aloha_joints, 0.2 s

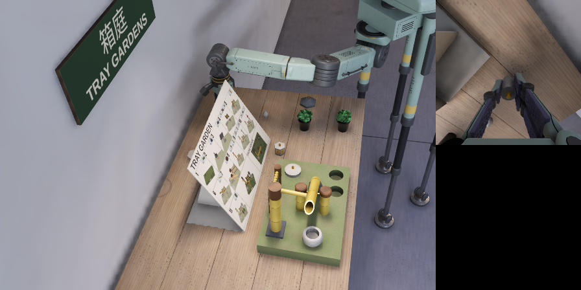R joints -27 108 91 71 72 95 -47, 823 -106 916, 0 0 -100, 4 -100 0, 22. Torso joints 589. Base. Camera 1392 1175 2091, -27 -67 -69, -88 46 -10
[-0.470, 1.893, 1.590, 1.248, 1.261, 1.654, -0.826, 0.18, 0.589, 0.000, 0.000, 0.000]

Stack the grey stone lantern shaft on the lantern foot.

[-0.438, 1.963, 1.554, 1.152, 1.218, 1.741, -0.804, 0.00, 0.589, 0.000, 0.000, 0.000]
